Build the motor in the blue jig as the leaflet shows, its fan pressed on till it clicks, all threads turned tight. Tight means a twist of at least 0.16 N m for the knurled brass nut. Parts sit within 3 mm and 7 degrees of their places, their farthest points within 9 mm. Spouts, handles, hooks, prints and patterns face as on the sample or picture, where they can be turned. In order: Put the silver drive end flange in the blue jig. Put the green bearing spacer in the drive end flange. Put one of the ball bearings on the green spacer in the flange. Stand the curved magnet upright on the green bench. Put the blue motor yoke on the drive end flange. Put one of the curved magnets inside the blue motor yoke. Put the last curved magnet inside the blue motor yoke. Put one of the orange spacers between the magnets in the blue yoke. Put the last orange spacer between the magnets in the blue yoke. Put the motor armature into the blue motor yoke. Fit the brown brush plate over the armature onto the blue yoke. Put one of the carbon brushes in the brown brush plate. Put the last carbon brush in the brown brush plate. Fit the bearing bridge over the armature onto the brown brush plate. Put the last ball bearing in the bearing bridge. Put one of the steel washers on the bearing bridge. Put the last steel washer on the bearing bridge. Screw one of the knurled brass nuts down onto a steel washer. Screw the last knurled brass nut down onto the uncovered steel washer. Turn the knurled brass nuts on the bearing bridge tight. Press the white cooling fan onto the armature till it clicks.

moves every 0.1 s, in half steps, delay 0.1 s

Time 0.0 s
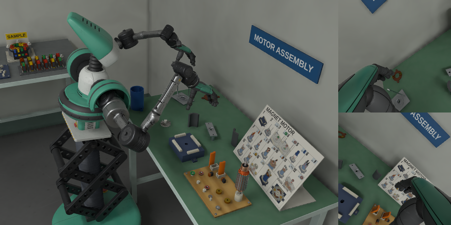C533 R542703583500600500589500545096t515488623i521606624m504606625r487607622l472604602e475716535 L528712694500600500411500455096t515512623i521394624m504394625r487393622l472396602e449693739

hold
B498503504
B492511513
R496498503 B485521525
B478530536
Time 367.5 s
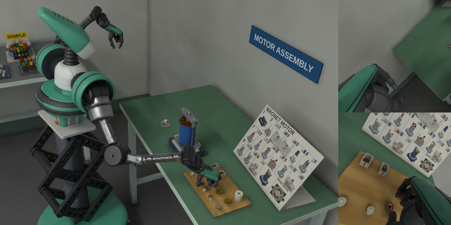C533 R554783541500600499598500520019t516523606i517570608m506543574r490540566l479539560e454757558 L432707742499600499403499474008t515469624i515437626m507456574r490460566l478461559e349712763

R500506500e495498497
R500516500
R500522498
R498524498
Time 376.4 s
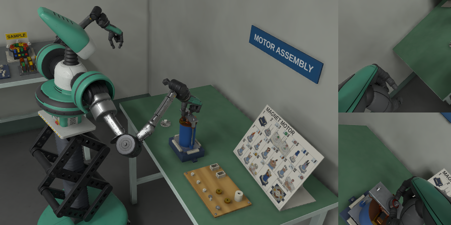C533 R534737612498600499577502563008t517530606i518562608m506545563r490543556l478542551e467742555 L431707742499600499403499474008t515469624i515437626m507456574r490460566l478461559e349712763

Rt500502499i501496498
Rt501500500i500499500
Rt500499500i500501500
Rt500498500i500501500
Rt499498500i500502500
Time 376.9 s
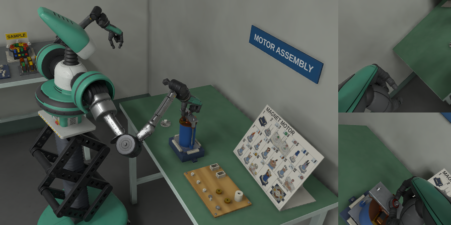C533 R534737612498600499577502563009t518530606i518563608m506545563r490543556l478542551e467742555 L431707742499600499403499474008t515469624i515437626m507456574r490460566l478461559e349712763

hold
Rt500499500
Rt500499500
hold
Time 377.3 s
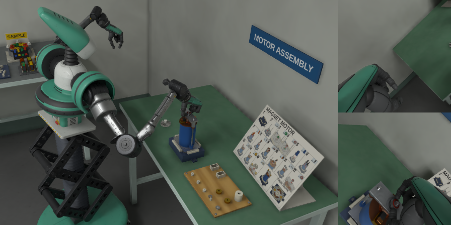C533 R534737612498600499577502563012t517528606i518565607m506545563r490543556l478542551e467742555 L431707742499600499403499474008t515469624i515437626m507456574r490460566l478461559e349712764

Rt500501500
Rt500501500i499501500
R500496500
R500488500
R500482498
R500482498499500496500
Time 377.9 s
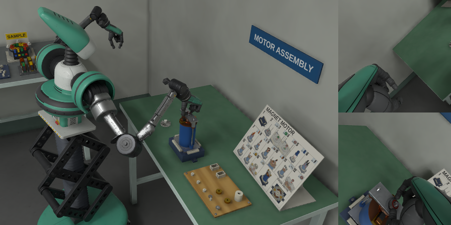C533 R534736612498600499578502563012t517528606i517565607m506545563r490543556l478542551e467741555 L432707742499600499403499474008t515469624i515437626m507456574r490460566l478461559e349712763

R498486498m500499504r500499502l500499501
Rm500499506r500500504l501498506
Rm500500506r500499504l500499504
Rm500500506r500497504l500499503
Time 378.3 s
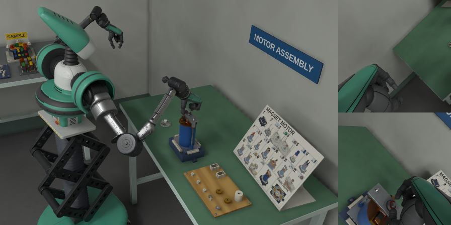C533 R534734611499600499578501563011t517528606i517566607m506544567r490543559l478540554e468740555 L431707742499600499403499474008t515469624i515437626m507456574r490460566l478461559e349712763

Rm500500505r500497504l500500502
Rt500505500i500496500m500499505r500499505l501499504
hold
Ri500495500m500500501
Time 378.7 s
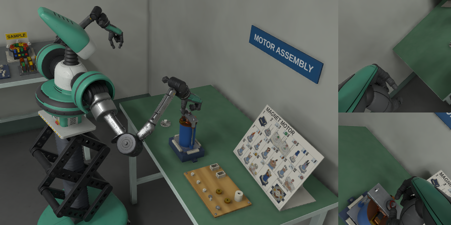C533 R534734611499600499578501563008t517531606i518564608m506543574r490540565l478539558e468740555 L432707742499600499403499474008t515469624i515437626m507456574r490460566l478461559e349712763

Ri500496500r500500501
Rt500501500
Rt500502500
Rt500500499i500498499r500500499
Rt501500500i500499500r499500500
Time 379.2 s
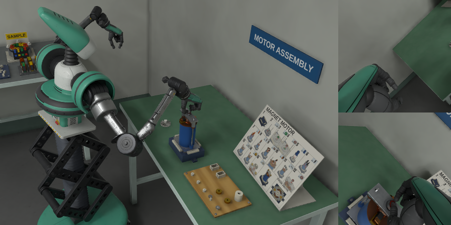C533 R534734611499600499578501563002t517534606i518559607m506543574r490540566l479539559e468740555 L431707742499600499403499474008t515469624i515437626m507456574r490460566l478461559e349712763

Ri500498500r500501500
Rt501503499i501497499m500500497r500501498l500501498
Rt500501500i500501500m500500501r500500501l500500501
Rm500500501l500500501
Rt499499501
R500502500
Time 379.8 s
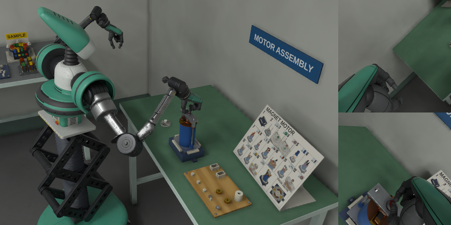C533 R534734611499600499578501563001t518535606i519559608m506543574r490540566l478539559e468740555 L431707742499600499403499474008t515469624i515437626m507456574r490460566l478461559e349712763

R500504500500500498500
R500508500
R500512500
R500514502
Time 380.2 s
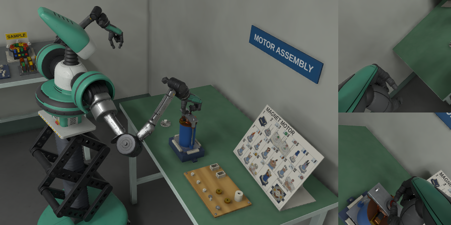C533 R534735611500600499578500563001t517535606i518559608m506543574r490540567l478539560e467741555 L431707742499600499403499474008t515469624i515437626m507456574r490460566l478461559e349712763

R500518502
R500518500
R500516500
hold
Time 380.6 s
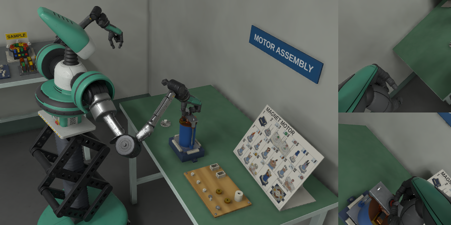C533 R534737611500600499578500563001t517535606i518559607m506543574r490540567l478539560e466743555 L431707742499600499403499474008t515469624i515437626m507456574r490460566l478461559e349712763

R500510500498498500500i499500502
Rt501499501
hold
Rt501499502
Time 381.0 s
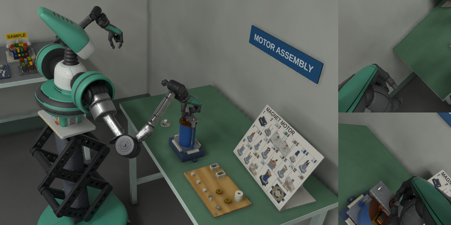C533 R534737611501600499577500564001t517535606i518558607m506543574r490540567l478539560e466743555 L431707742499600499403499474008t515469624i515437626m507456574r490460566l478461559e349712763

R500506500t501496502i499505503
R500496500t501495502i499506503
R500488500i499507502
R502480500t500498500i499505501
R500480500t500501499i500500499
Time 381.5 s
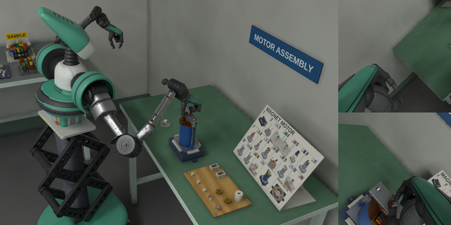C533 R534736611501600498577501564008t518530608i518564609m506543574r490540567l478539560e467742555 L432707742499600499403499474008t515469624i515437626m507456574r490460566l478461559e349712763

Ri500498499
hold
Rt499501500i500498499
hold
R500494500t499494500i499506500
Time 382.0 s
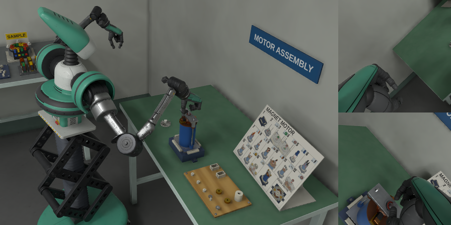C533 R534734611501600498577501564006t518532607i518563608m506543574r490540567l478539560e468740555 L431707742499600499403499474008t515469624i515437626m507456574r490460566l478461559e349712763

R500482500i499506500
R503472493500506500500
R504464481500514500500t500498500
R512478457500520500500t500499500
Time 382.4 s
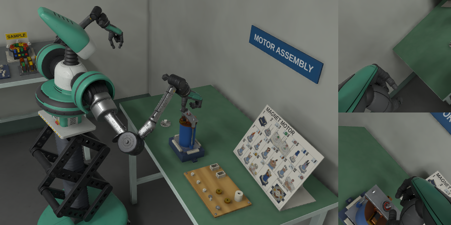C533 R534729610500600498579501561015t517526607i517569608m506543574r490540567l478539560e469738554 L431707742499600499403499474008t515469624i515437626m507456574r490460566l478461559e349712763

R521510429500526500500
R526538411500530500500
R526550405500528500500
R528552405500528500500
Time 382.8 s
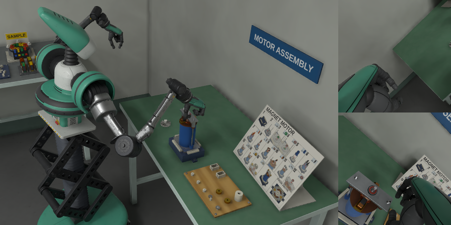C533 R538732595500600499589500545015t517525607i517569608m506543574r490540567l478539560e466742554 L431707742499600499403499474008t515469624i515437626m507456574r490460566l478461559e349712763

R529550407498528498500
R527550407498528498500e468522494
R527552407498528500500
R526552405498528500500
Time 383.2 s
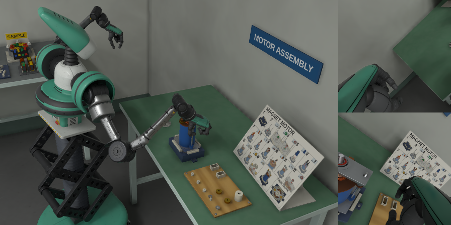C533 R544743575500600499597500526015t517525607i517569608m506543574r490540567l478539560e459749554 L431707742499600499403499474008t515469624i515437626m507456574r490460566l478461559e349712763

R528552405500526498500
R529552407500526498500
R527552407498528500500
R527550407498528500500
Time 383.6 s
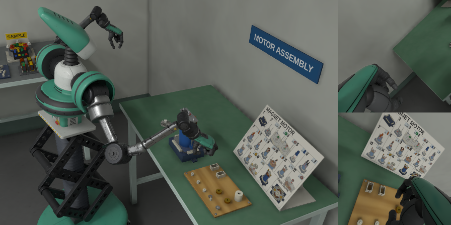C533 R550754554500600500600500506015t517525607i517569608m506543574r490540567l478539560e455752554 L431707742499600499403499474008t515469624i515437626m507456574r490460566l478461559e349712764

R529552407498528498500
R527558411498530498500
R525566420498530498500
R519574439500528498500
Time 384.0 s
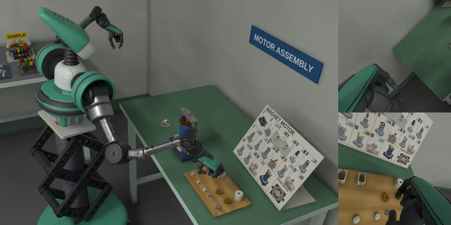C533 R555766535500600499599500485015t517525607i517569608m506543574r490540567l478539560e455752554 L431707742499600499403499474008t515469624i515437626m507456574r490460566l478461559e349712764

R510582467500526498500e489516508
R504574489498520498500
R502552500498510498500
R500528502
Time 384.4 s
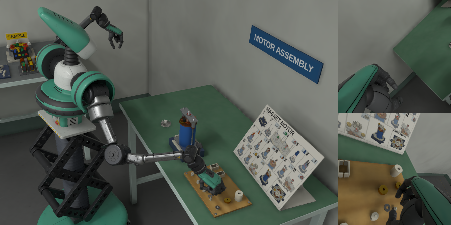C533 R557782528500600499595500469015t517525607i517569608m506543574r490540567l478539560e454755556 L432707742499600499403499474008t515469624i515437626m507456574r490460566l478461559e349712763

R500512502
R500502500500500500500
hold
hold
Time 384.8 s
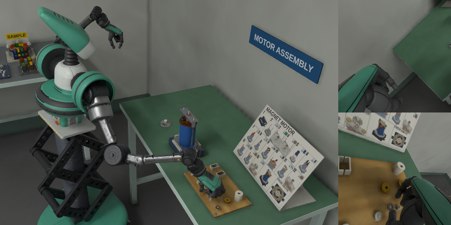C533 R557785528500600499595499468015t517525607i517569608m506543574r490540567l478539560e453756557 L432707742499600499403499474008t515469624i515437626m507456574r490460566l478461559e349712763

hold
hold
R500498502
hold
R500498500
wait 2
R500506498
R498514498
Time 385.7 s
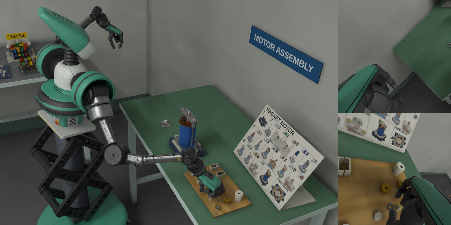C533 R557784528500600499595499468015t517525607i517569608m506543574r490540567l478539560e453756557 L431707742499600499403499474008t515469624i515437626m507456574r490460566l478461559e349712763

R496518499
R498520498
R498516500
R500510500
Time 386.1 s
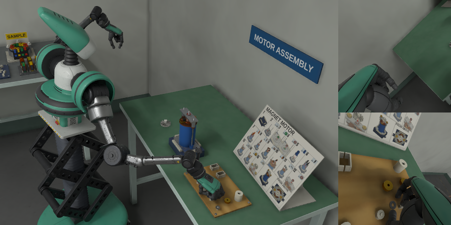C533 R556788528500600499595499468015t517525607i517569608m506543574r490540567l478539560e453757557 L431707742499600499403499474008t515469624i515437626m507456574r490460566l478461559e349712763

R500504500
hold
hold
R500502500500500502500t501505500i501495500
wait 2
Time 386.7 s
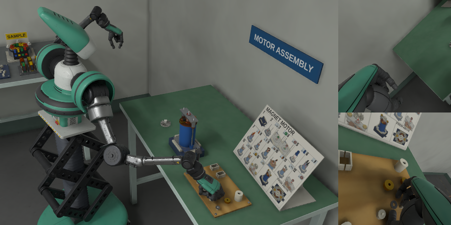C533 R556789528500600499595500468014t517526607i517567607m506543574r490540567l478539560e453757558 L431707742499600499403499474008t515469624i515437626m507456574r490460566l478461559e349712763

Rt500502500i500496501
Ri500496501
Rt500502500i500496500
Rt500503500i501495500
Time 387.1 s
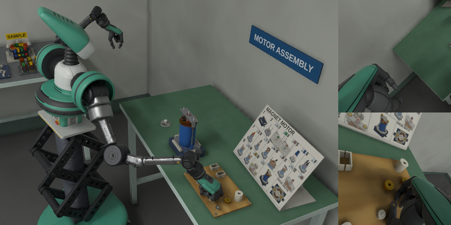C533 R556789528500600499595500468006t518531606i518561608m506543574r490540567l478539560e453757558 L431707742499600499403499474008t515469624i515437626m507456574r490460566l478461559e349712763

Rt500504500i501495500
Rt500500499i500499499r500500499
Rt500503498i500497498m500500498r500500497l501500498
Rm500500497
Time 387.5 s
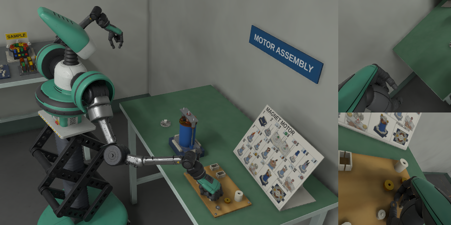C533 R556789528500600499595500468005t518531607i518560608m506543574r490540566l478539560e453757558 L431707742499600499403499474008t515469624i515437626m507456574r490460566l478461559e349712763

Ri501496499m500500497r500500497l501500497
Rm500500497r500500497
Rm500500497r500500497l501500498
Rt500504498m500500497r500500497l500500498
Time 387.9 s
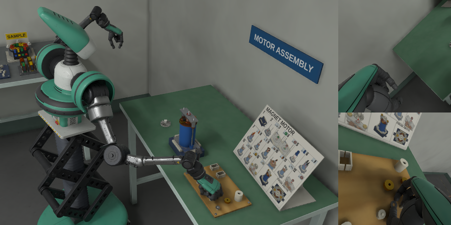C533 R556789528500600499595500468005t518532607i519560608m506544570r490540562l479539556e453757558 L431707742499600499403499474008t515469624i515437626m507456574r490460566l478461559e349712763

R500496500
R500486500m500500497r500501498l500501498
R496470511500496500500
R490454533500490500500
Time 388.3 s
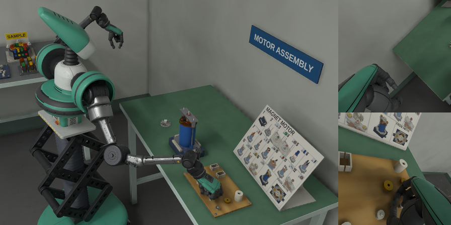C533 R556787528500600499595500469005t518532607i519560608m506544566r490540559l479540554e453757557 L432707742499600499403499474008t515469624i515437626m507456574r490460566l478461559e349712763

R484442556500482500500t500503498m500501499r500501498l500501499
R480434573500478500500
R478432584500474500500
R476430586500472500500
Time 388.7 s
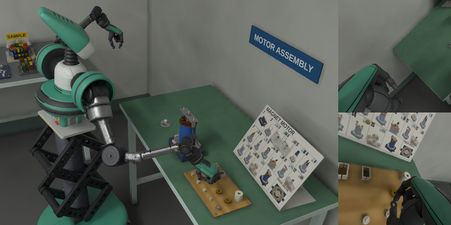C533 R553775541500600499598500482005t518532607i519560608m506544565r490541558l478541553e451757557 L431707742499600499403499474008t515469624i515437626m507456574r490460566l478461559e349712763

R478430586500472500500
R478430586502474502500
R478428588502474502500
R476428588502472500500
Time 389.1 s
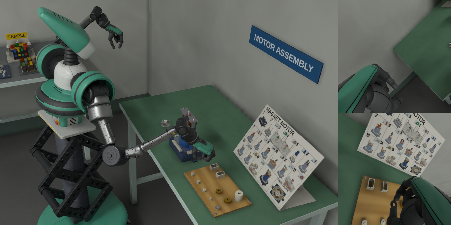C533 R548760560500600499600500501005t518532607i519560608m506544565r490541558l478541553e452757556 L431707742499600499403499474008t515469624i515437626m507456574r490460566l478461559e349712763

R476430588500472500500
R478430588500472502500e531470494
R478428588502472502500e537464493
R476428586502472502500
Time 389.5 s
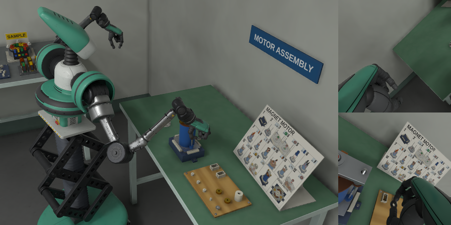C533 R544745579500600498598500522005t518532607i519560608m506544565r490541558l478541553e457752556 L431707742499600499403499474008t515469624i515437626m507456574r490460566l478461559e349712763

R478432584502474500500
R481436579502476500500
R485458560502482502500
R490490533502490500500
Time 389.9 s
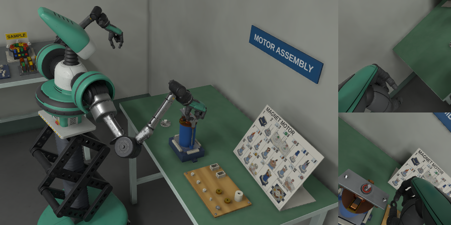C533 R539732596501600499592500539005t518532607i519560608m506544565r490541558l478541553e465744555 L432707742499600499403499474008t515469624i515437626m507456574r490460566l478461559e349712764

R496508513502496500500
hold
hold
hold
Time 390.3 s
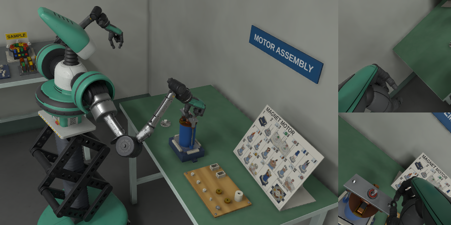C533 R539732599500600499591500542005t518532607i519560608m506544565r490541558l478541553e466743555 L432707742499600499403499474008t515469624i515437626m507456574r490460566l478461559e349712764

R500504502502500498500
R502508502503500495500
R502512502503500495500t500503499i500495497r500501500
R502514502501500496500
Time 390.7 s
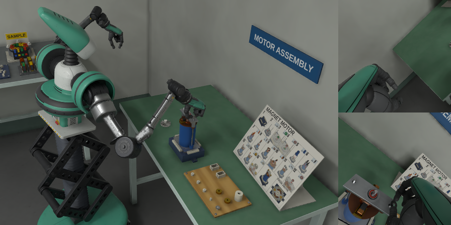C533 R539734599503600501591497542005t518532607i519560608m506544565r490542558l478541553e466745556 L431707742499600499403499474008t515469624i515437626m507456574r490460566l478461559e349712763

R500516500
R500514500
R500510500
R500508500
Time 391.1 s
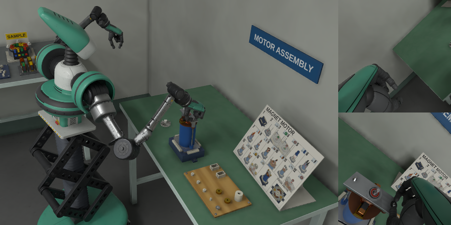C533 R539737600504600501591496542005t518532607i518560608m506544565r490542558l478541553e464747556 L431707742499600499403499474008t515469624i515437626m507456574r490460566l478461559e349712763

hold
hold
Rt500502498i500497498
Rt500501500i500499500
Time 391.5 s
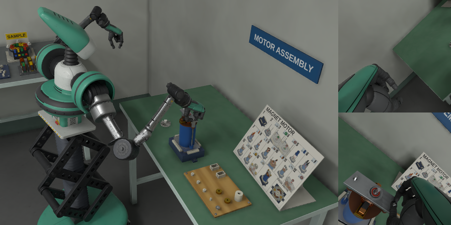C533 R539737599504600501591496542005t518532607i518560608m506544565r490542558l478541553e463748556 L431707742499600499403499474008t515469624i515437626m507456574r490460566l478461559e349712763

Rt500499500i500501500
Rt500498500i500501500
Rt500497501i500502500
Rt500496501i500503500
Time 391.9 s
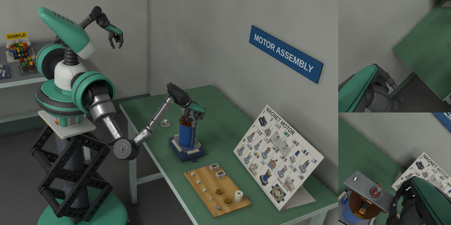C533 R539738599504600501591496542006t518531606i518561608m506544565r490542558l478541553e463748556 L431707742499600499403499474008t515469624i515437626m507456574r490460566l478461559e349712763

Rt500493502i499507500m500500501r500499501l500500501
Rt499493500m500499505r500500503
Rt499494500m500500506r500500504l501497503
Rm500500506r500500504l501498504
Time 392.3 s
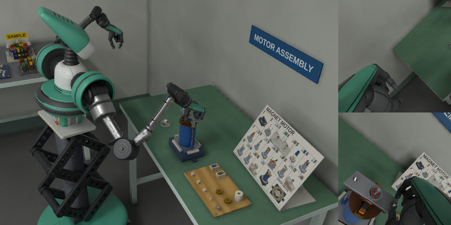C533 R539737600504600501591496542016t517525607i517568608m506544568r490542560l478541554e463748556 L431707742499600499403499474008t515469624i515437626m507456574r490460566l478461559e349712763

Rt499498500m500500504r499500503
Rm500499503l500500502
Rt500500499i500499500m500500502r500498503l500500503
Rt501504499i501496498m500500499r500499502l500500501
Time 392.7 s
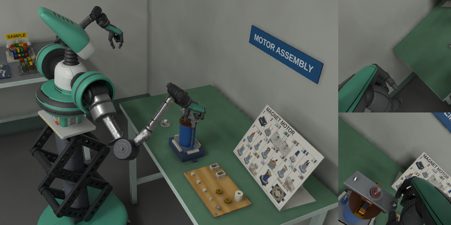C533 R539738600504600501591496542018t516523606i517568608m506543574r490542563l479539557e463748556 L431707742499600499403499474008t515469624i515437626m507456574r490460566l478461559e349712763

Rt501508498i501493497m500500497r500500498l500501498
Rt501510498i502492497m500500497r500500497l501501497
R500494500t500498501i499505501m500500502r500500502l500500502
R498484500m500500502r500500502l500499503
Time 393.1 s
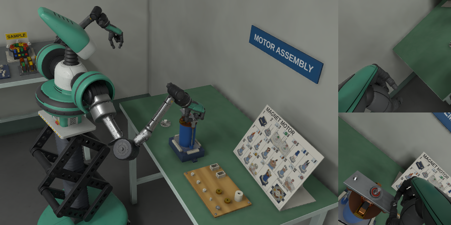C533 R539738599504600501591496542006t518531604i519561605m506543571r490541563l479540556e463748556 L432707742499600499403499474008t515469624i515437626m507456574r490460566l478461559e349712764

R502482489500504500500m500500503r500500502l500500502
R508492470500512500500r500500501
R514510448500522500500
R519530429500530502500
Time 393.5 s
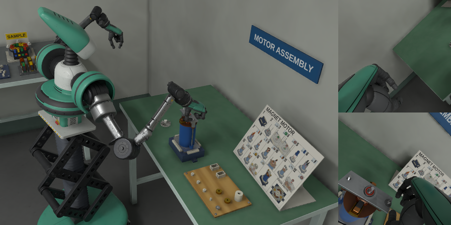C533 R540735595504600501593496536016t517525606i517569607m506543574r490541566l478539559e464747556 L431707742499600499403499474008t515469624i515437626m507456574r490460566l478461559e349712763

R522544416500536502500
R524546412500536500500
R524546414500536500500e473516495
R524546414500536500500e476510494
